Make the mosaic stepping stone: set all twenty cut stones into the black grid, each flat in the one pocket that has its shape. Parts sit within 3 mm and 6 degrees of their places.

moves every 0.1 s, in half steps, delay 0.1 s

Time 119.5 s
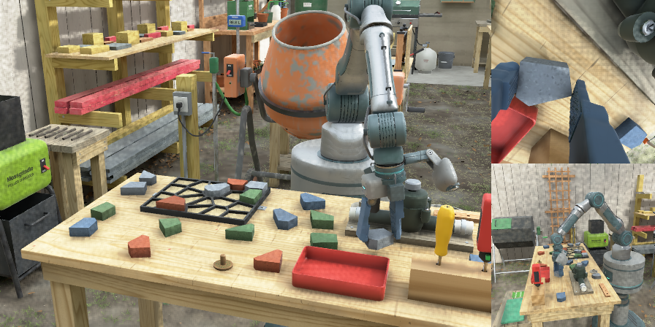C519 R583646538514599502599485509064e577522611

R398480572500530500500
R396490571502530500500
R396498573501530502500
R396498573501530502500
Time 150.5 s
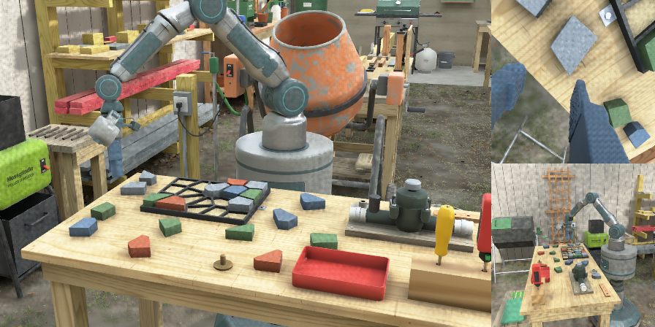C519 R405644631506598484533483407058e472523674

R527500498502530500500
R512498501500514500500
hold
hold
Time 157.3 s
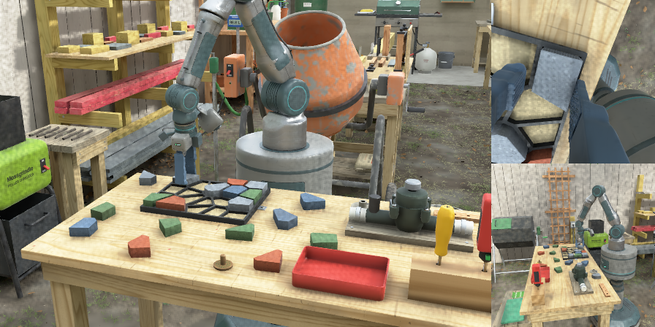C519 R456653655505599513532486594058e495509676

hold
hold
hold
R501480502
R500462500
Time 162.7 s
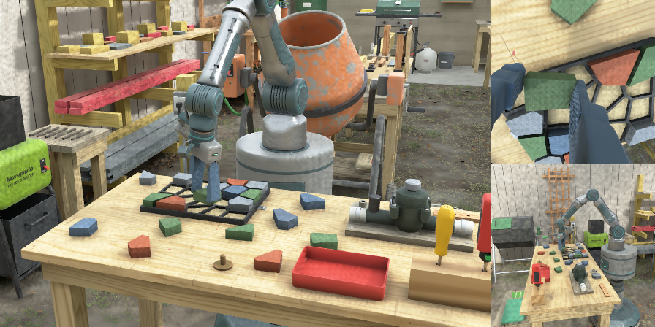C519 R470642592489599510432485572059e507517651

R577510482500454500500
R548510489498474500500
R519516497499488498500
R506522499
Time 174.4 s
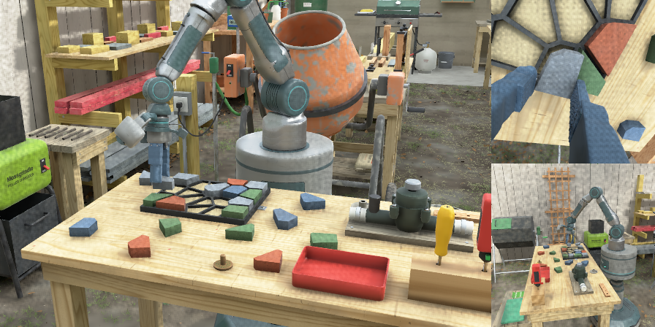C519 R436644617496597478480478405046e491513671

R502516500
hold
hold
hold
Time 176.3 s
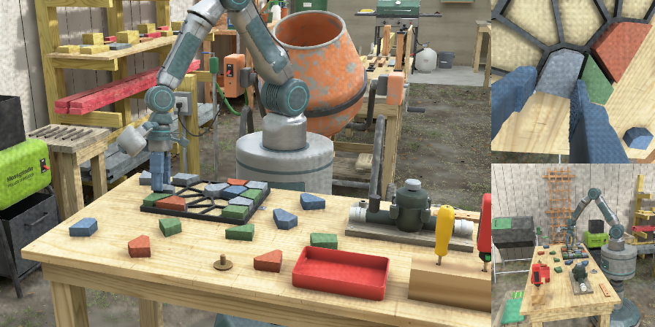C519 R436650617495597478480478405046e488515669

R502504500
hold
hold
R501500502500500500510
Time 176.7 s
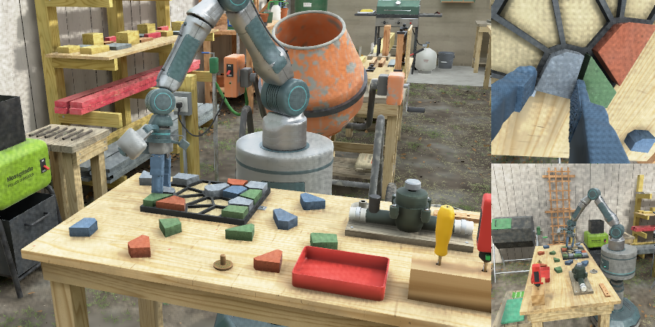C519 R436652617495597478480478405046e488516668

R501500502500500500505
hold
hold
hold
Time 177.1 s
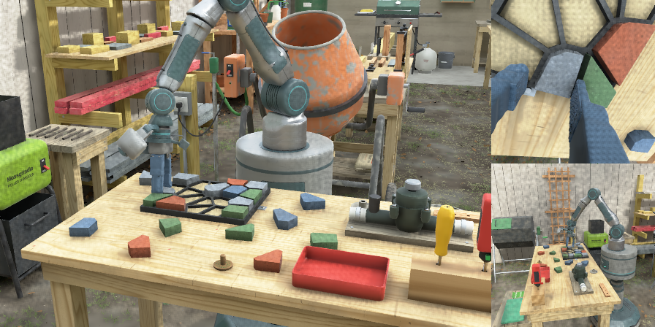C519 R436652617495597478480478405052e488516668

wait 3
R501484502
R500468500
R493454488
R482456473502498500520
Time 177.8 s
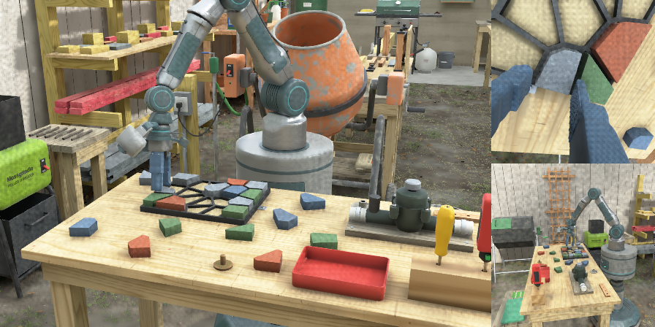C519 R436649617495597478480478405051e489515670

R460472445502494499500
R443490420502492499500
R434502408502492499500
R435500406502492500500
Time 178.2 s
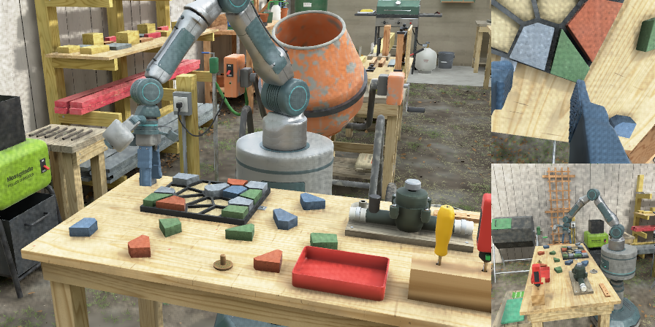C519 R428643606497598480483480404071e486518665

R435498406502492500500
R435498406502492500500
R432500407501492502500
R432500407501492502500
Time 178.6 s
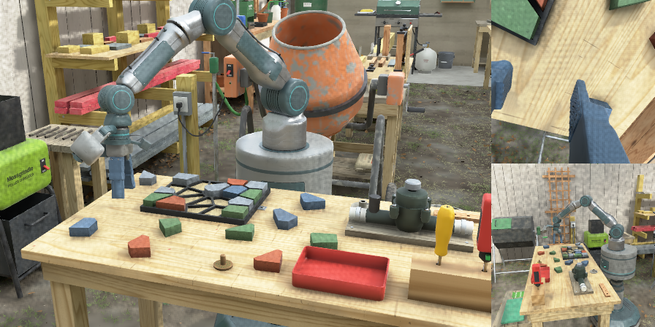C519 R415644588499598482488482402071e476533652

R437504411501492502500
R443508420500492500500
R460510443
R477510468498498501500
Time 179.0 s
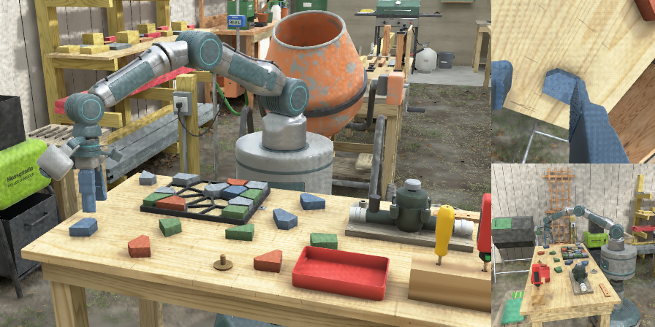C519 R399645566500599485495485401071e467557640

R491502485
R499498498500498502500
hold
hold
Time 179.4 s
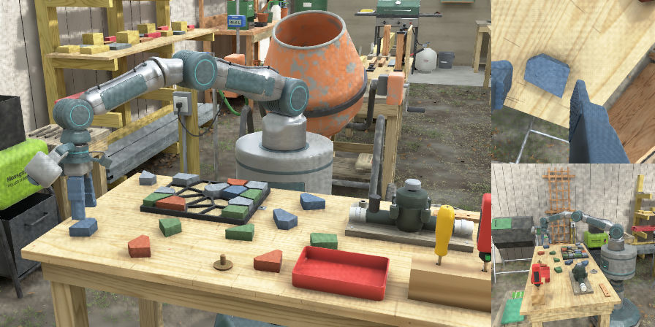C519 R396647562500599485496485401071e464567637

R501514502
R501528504
R503536505
R503528505
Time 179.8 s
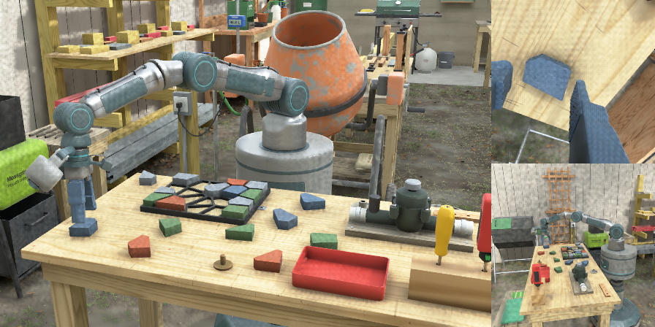C519 R396649562499599485496485401071e464568636

R503516503
R503508503
R503504505
hold
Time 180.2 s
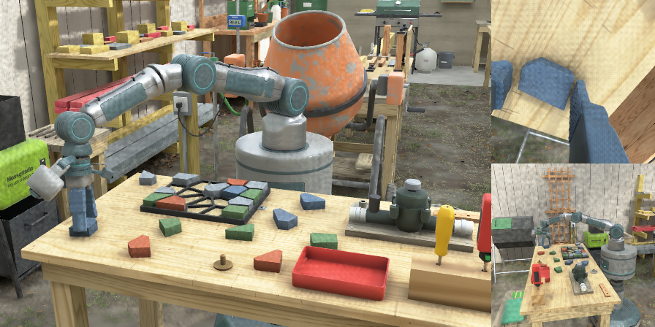C519 R396655562500599485496485401071e463569636

hold
hold
R503496503500500500479
hold
hold
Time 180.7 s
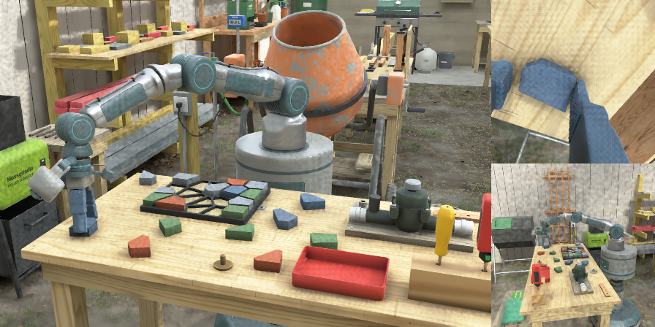C519 R396656562500599485496485401071e463569636

hold
hold
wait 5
R503496505
hold
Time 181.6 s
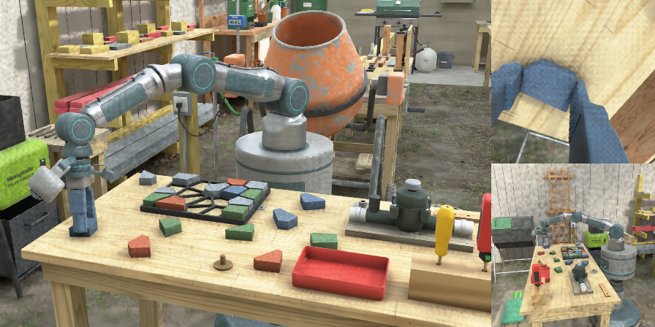C519 R396656562500599485496485401060e463569636

hold
hold
R503478503
R505460503
R519444507500502500500
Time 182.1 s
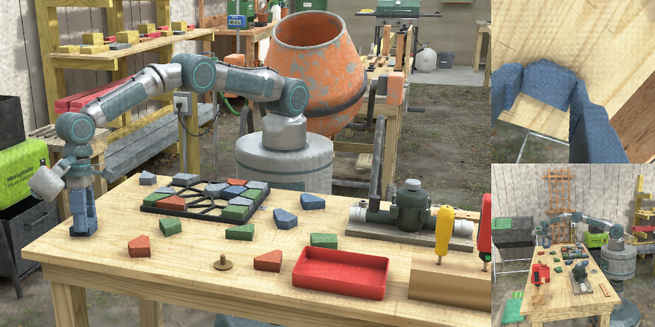C519 R396655563500599485496485401060e463568637

R540444514500504500500
R573448522500508500500
R602460531500510500500
R617476535500512500500
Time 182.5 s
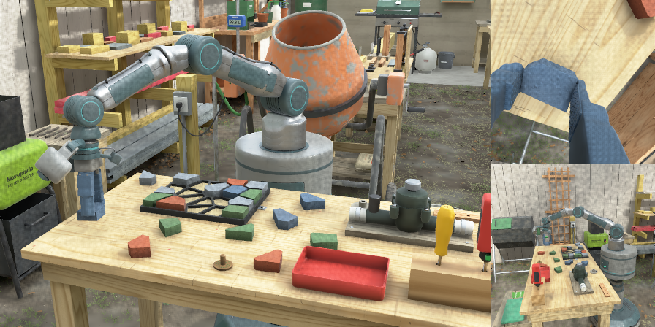C519 R404644565499599485493485401060e470553640

R619490537502512499500
R619498537502512499500
R619498537502512499500
R620496538502512499500
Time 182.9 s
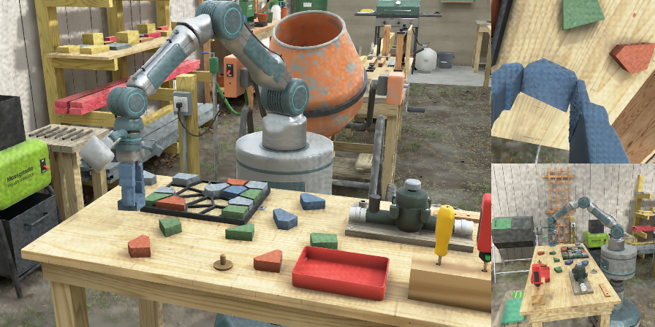C519 R428642572497599484484484403060e484532646

R619496537502512499500
R619496535500512498500
R617498535500512498500
R613502536502512499500
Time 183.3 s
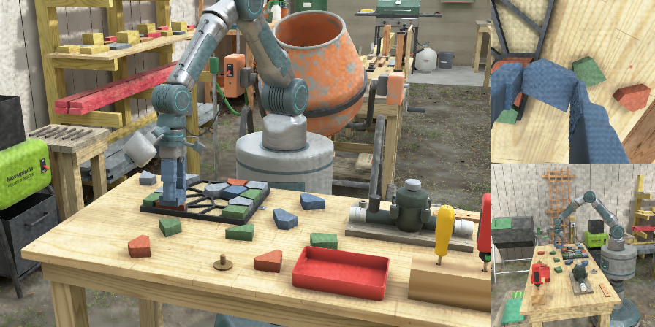C519 R453642579496599485475484404060e498519652

R601506533502510499500
R573510522500508498500
R544512513
R519518507
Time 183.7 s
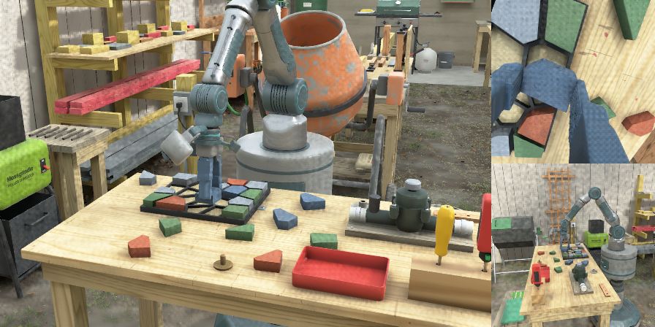C519 R474643586495599485468484407060e509513656

R505522503
R500520502
R500514502
R501506502
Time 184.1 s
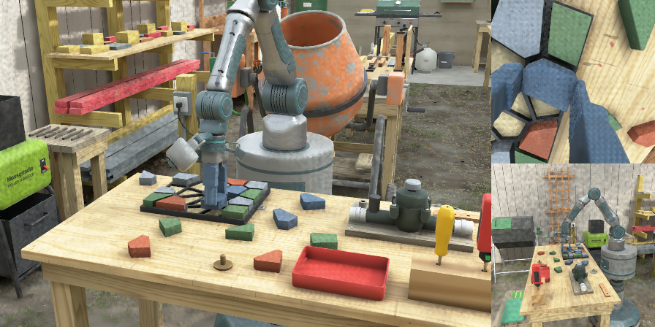C519 R476648586495599486468485407060e508515654

hold
hold
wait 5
R500498500
R500502502502502500500
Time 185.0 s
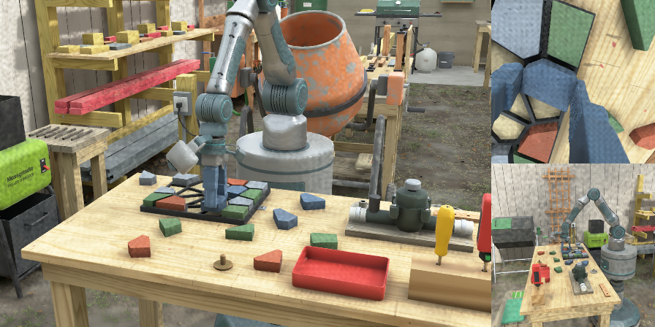C519 R476650586495599485468485407060e508515653

R500504502
R501504502
R501504502
R503506503
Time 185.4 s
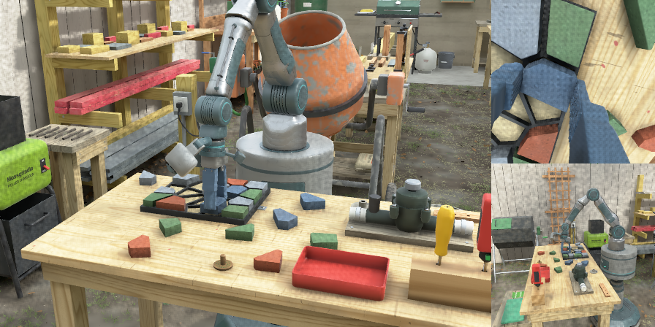C519 R476651586495599486467486407060e507516652

R501508502
R501508502
R501504502
hold
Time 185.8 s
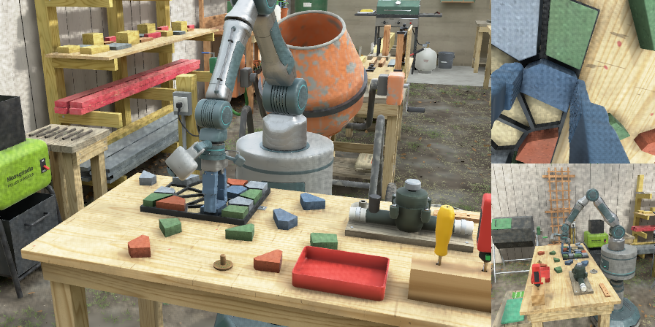C519 R476653586495599486467485407060e507517651

hold
R502498500500500500510
R502498500500500500504
hold
hold
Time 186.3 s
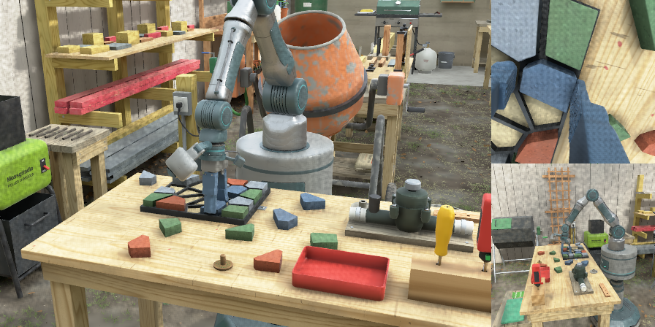C519 R476654586495599486467486407070e507517651

hold
hold
R501480502
R500462500500498500500
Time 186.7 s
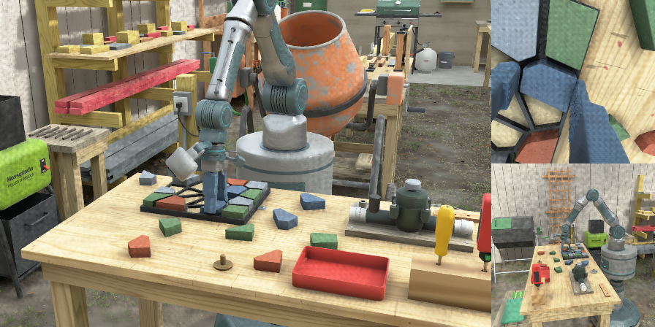C519 R476654586495599486467486407064e507517651

R495450488498490500500
R486452472498480500507
R472468446500462500500
R459488424498446501500
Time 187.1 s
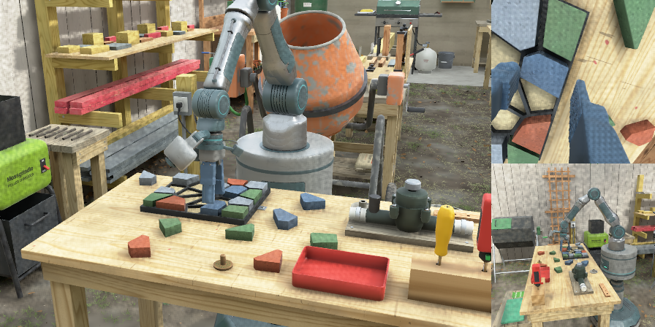C519 R474645583496599485474485405064e508515654

R452500412498438501500
R452500412496436499500
R451498416496436499500
R450496418494436499500
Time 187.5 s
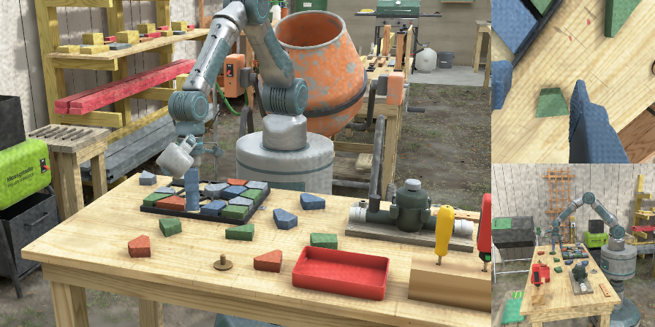C519 R464644565503599485516484403071e500525644

R450498420494436499500
R449500422496436499500
R450502426496438499500
R455502433496444499500
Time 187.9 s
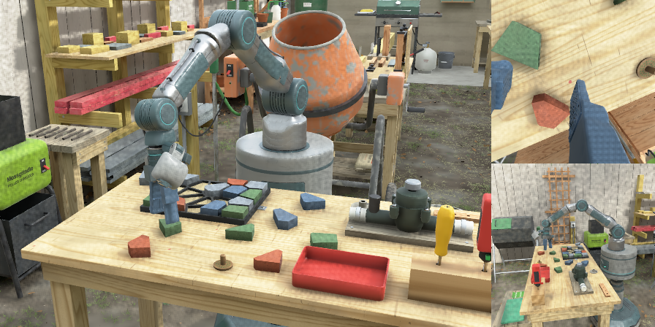C519 R453644548511598486559482421071e491542632

R466504453496460499500
R482504473496478501500
R494500490498490501500
hold
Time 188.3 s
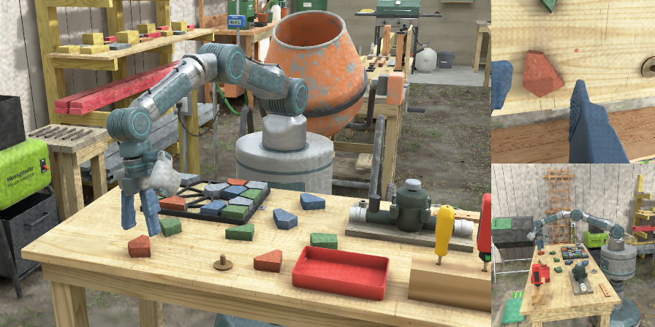C519 R445646537516598489580480443071e484561624

hold
hold
R500512502
R499526504
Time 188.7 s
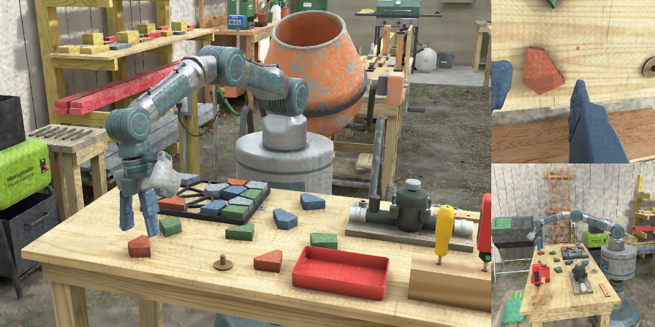C519 R445646537516598489581481444071e484562623

R499532504
R501524502
R501518502
R501512502
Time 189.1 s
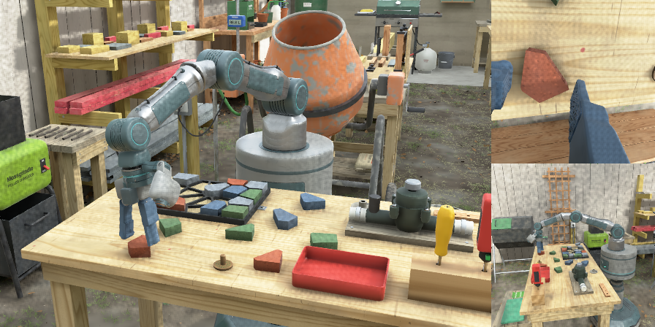C519 R445652537516598489581481444071e483564623

R501504504
R501500504
hold
hold
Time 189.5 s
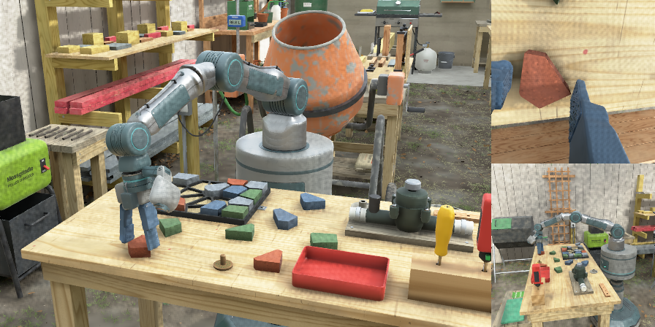C519 R444654537516598489581481444071e483565622

R501496502500502500479
hold
hold
hold
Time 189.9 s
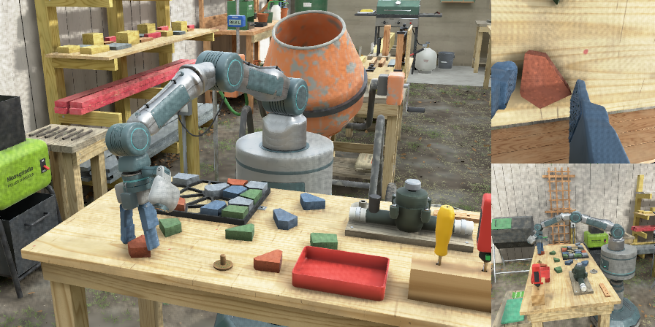C519 R444654537516598489580481443061e483565622

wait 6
R503496503
hold
hold
R503478503
R505458505500498500500
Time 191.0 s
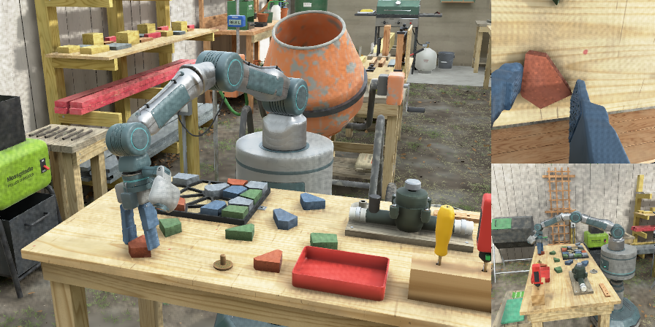C519 R444654537516598489580481443060e483565622

R512444517500494500500
R524444537500490500500
R545450567500482500500
R564462594500472500500
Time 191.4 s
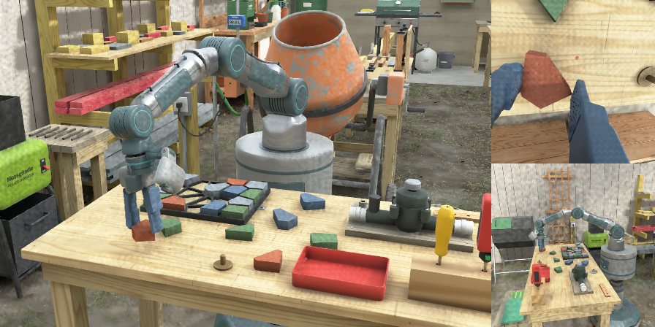C519 R448644542517598489583480448060e485556626

R575478607500468500500
R576490609502468500500
R574498609504468501500
R572498610504466501500
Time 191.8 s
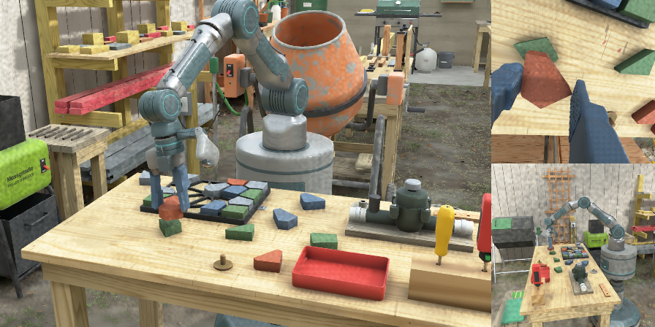C519 R463640564518598493593480468060e493532639

R572498610502466499500
R572496610502466499500
R572498610502466500500
R570498610502468500500
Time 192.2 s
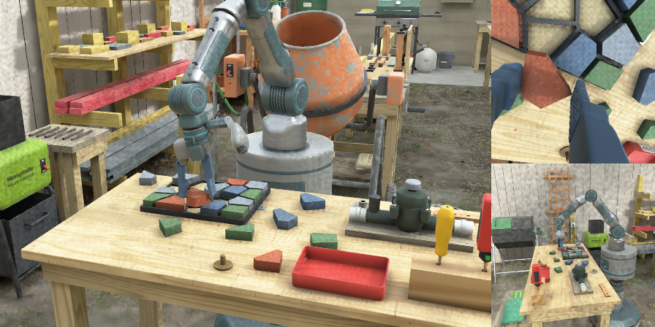C519 R478641587519598498598481492060e502519651

R565502604502470499500
R559506595502472499500
R543510568502478500500
R525512539502486500500
